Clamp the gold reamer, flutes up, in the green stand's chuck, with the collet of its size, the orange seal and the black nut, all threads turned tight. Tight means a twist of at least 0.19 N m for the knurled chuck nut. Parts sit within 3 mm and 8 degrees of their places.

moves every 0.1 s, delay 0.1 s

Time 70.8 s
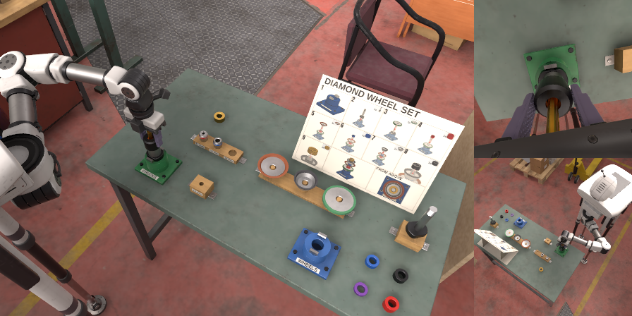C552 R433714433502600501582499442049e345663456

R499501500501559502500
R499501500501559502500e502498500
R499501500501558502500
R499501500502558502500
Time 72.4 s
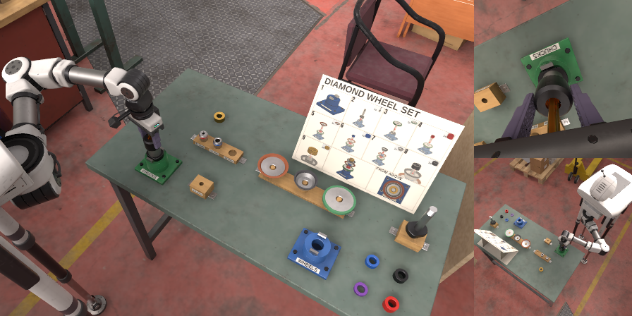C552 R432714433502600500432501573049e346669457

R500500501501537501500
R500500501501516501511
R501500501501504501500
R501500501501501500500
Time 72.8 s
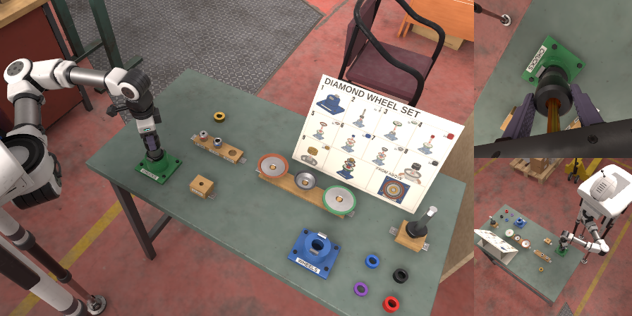C552 R432714433501600500470501595049e346670457

hold
hold
hold
hold
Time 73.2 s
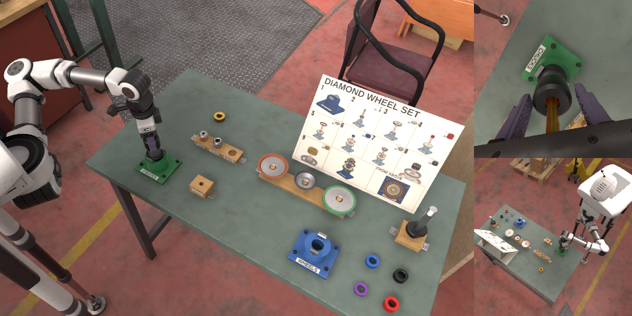C552 R433714433501600501471500596060e347670457

hold
hold
R500500500500477500500
R500500500500454500500
R500500500500443499500
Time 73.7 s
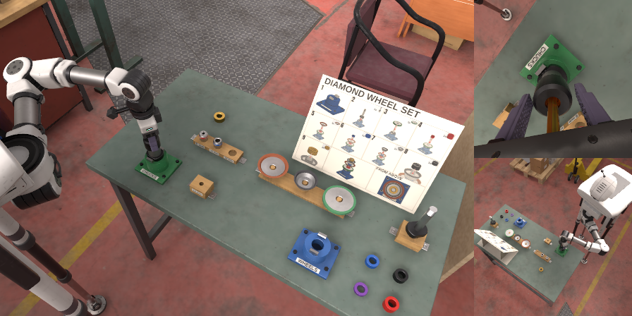C552 R433715433501600501452500587060e347669457

R500500500500442499500
R499500500500441499500
R500500501500441499500
R500500501500442498500
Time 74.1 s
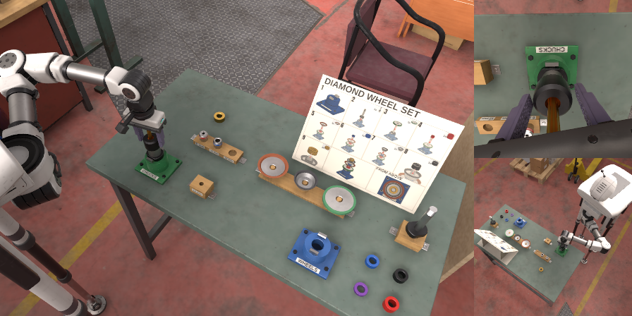C552 R432715433501600501403500523060e345661455

R500500500500442498500
R500500500500442499500
R500500500500442499500
R500499500500442498500e499490496
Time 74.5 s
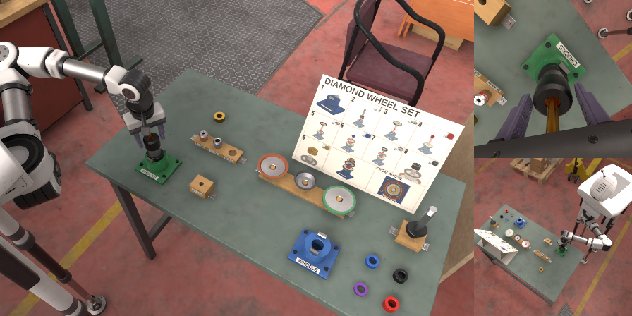C552 R433715434501600501417501444060e345653453

R500500500499442498500e499498499
R500500500499442498500e500498499
R500500500500441499500e500502501
R500500500500442499500e500501500
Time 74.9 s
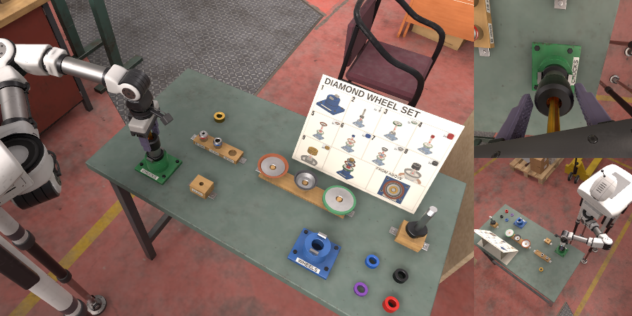C552 R432715433501600501486501401060e344650452

R500500500500442499500e500505502
R500500500500442499500
R500500500500442499500e500503502
R500500500500442499500e500501501
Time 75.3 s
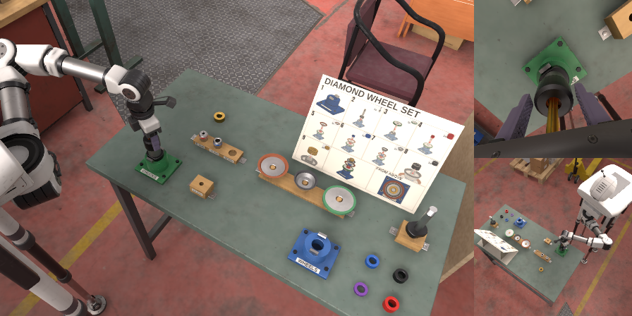C552 R433715433501600502564501423060e344650452

R500500500500441498500e499503501
R500500500500441499500e499499500
R500500500499442499500e500497499
R500500500500442499500e500502501
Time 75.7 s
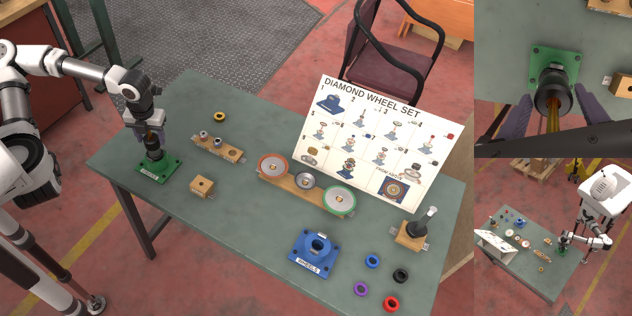C552 R432715433501600501600499496060e344651452

R500500500500442499500
R500500500500442499500
R500500500500445499500e500480492
R500500500500463499500
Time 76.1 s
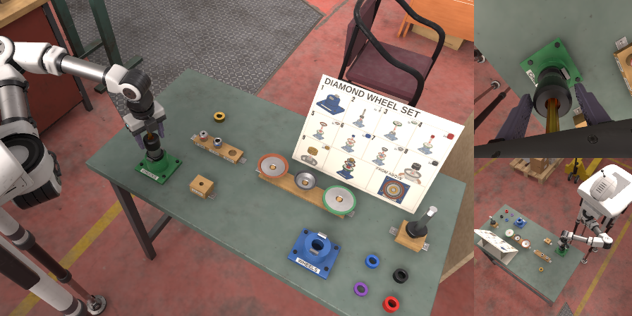C552 R432715434501600501571499571060e345647451

R500500500500484499475
R500500500500496500500
R500500500500499500500
hold
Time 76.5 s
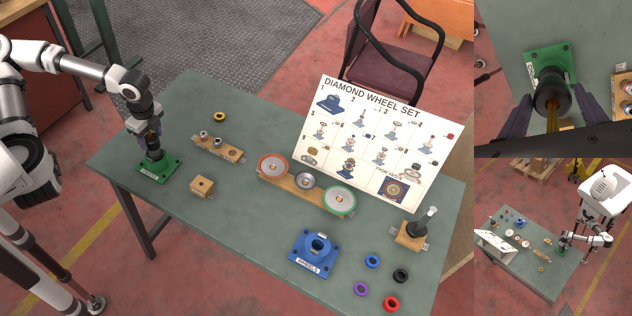C552 R432715433501600501552499586051e344644449

hold
hold
hold
R501500501500523500500
R500500501500546501500
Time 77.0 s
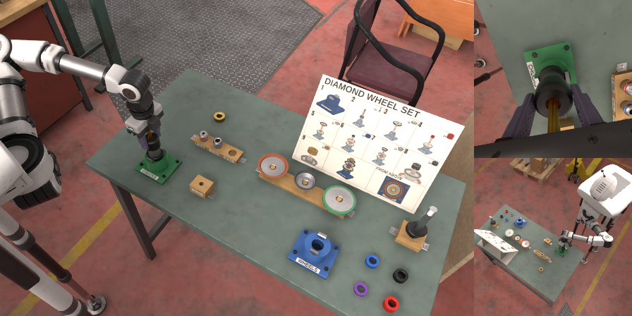C552 R432715433501600501553499585049e344644449

R500500501500558501500
R500500500501559501500
R500500500501558501500e502522508
R500500500500558502500
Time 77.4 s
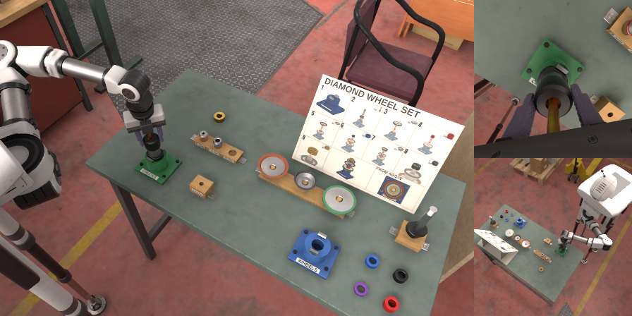C552 R432715433501600501598498520049e344652452

R500500500500558502500
R500500500500558502500
R499500500500558502500e504521506
R499500500501558502500
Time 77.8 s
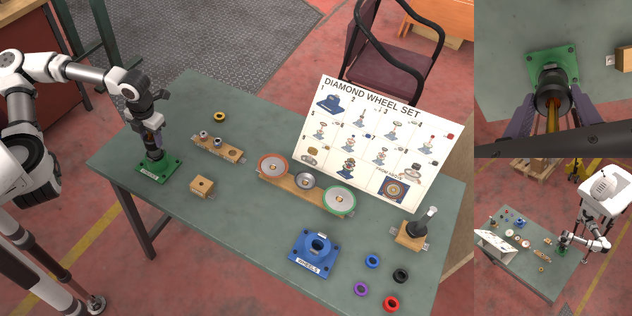C552 R433715433502600501581499441049e345660455

R499500500501558502500
R499501500501558502500
R499501500501558502500e502505502
R499501501502558502500e501496500
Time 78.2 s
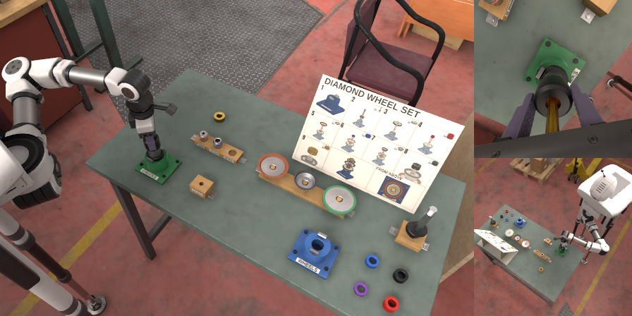C552 R433715433502600500511500401049e346669457

R499501501502558502500
R499501501502558501500e499499500
R499500501501558501500e499495499
R499501501501558501500
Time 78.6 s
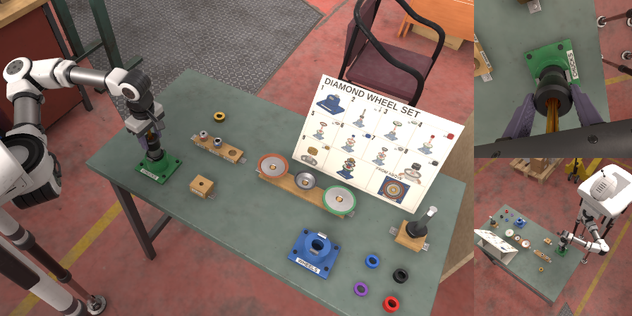C552 R433715433502600500434501424049e347669457

R499501501501558501500e501506501
R499500501501558501500e499495499
R499501501501557501500
R500501501501556501500e500503501
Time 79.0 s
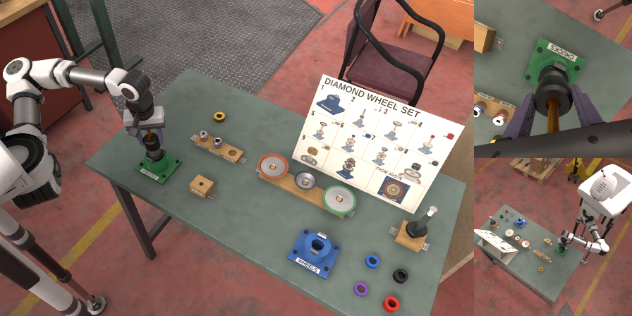C552 R433715433502600500400502497049e346669457

R500500502501550502500e500494500
R500500502501542502500e500489499
R500501501501535502500
R500501501501532501500
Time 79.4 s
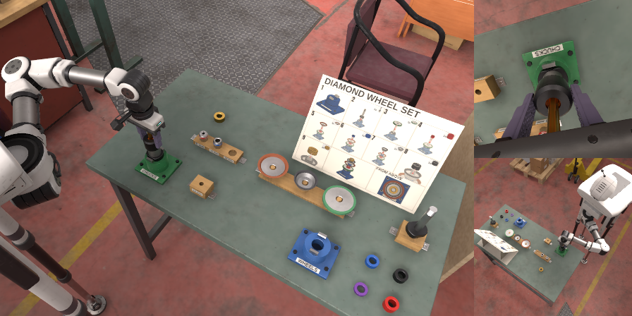C552 R432715433502600500420501560049e346668457

R500501501501528501500
R500501501501525501500
R500501501501521501500e500492499
R499500501501517501500e498483497
